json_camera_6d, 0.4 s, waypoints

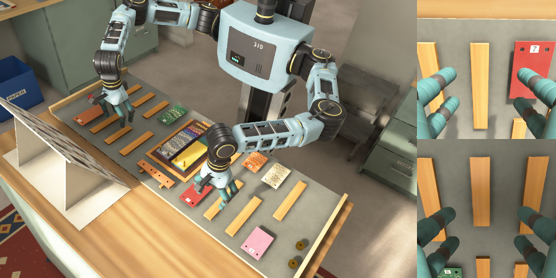R -316 -79 1140, -6 71 71, -78 -47 41, 63, tips 18 -40 131, 19 40 131, -19 40 131, -19 -40 131. L 17 158 939, -6 70 72, -78 -48 40, 63, tips 19 40 131, 19 -39 131, -19 -39 131, -19 39 131. Base. Camera 862, 6 -70 -71
{"right": {"position": [-0.316, -0.079, 1.140], "rotation": [-0.623, 0.528, -0.577, -0.780, -0.473, 0.410], "gripper": 0.063, "thumb": [0.018, -0.040, 0.131], "index": [0.019, 0.040, 0.131], "middle": [-0.019, 0.040, 0.131], "ring": [-0.019, -0.040, 0.131]}, "left": {"position": [0.017, 0.158, 0.939], "rotation": [-0.621, 0.534, -0.574, -0.781, -0.481, 0.398], "gripper": 0.063, "thumb": [0.019, 0.040, 0.131], "index": [0.019, -0.039, 0.131], "middle": [-0.019, -0.039, 0.131], "ring": [-0.019, 0.039, 0.131]}, "base": [0.000, 0.000, 0.000]}

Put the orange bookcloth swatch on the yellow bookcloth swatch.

{"right": {"position": [-0.443, -0.113, 1.188], "rotation": [-0.627, 0.526, -0.574, -0.776, -0.481, 0.407], "gripper": 0.064, "thumb": [0.018, -0.039, 0.131], "index": [0.019, 0.039, 0.131], "middle": [-0.019, 0.039, 0.131], "ring": [-0.019, -0.039, 0.131]}, "left": {"position": [0.017, 0.158, 0.939], "rotation": [-0.621, 0.534, -0.574, -0.781, -0.481, 0.398], "gripper": 0.063, "thumb": [0.019, 0.040, 0.131], "index": [0.019, -0.040, 0.131], "middle": [-0.019, -0.040, 0.131], "ring": [-0.019, 0.040, 0.131]}, "base": [0.000, 0.000, 0.000]}
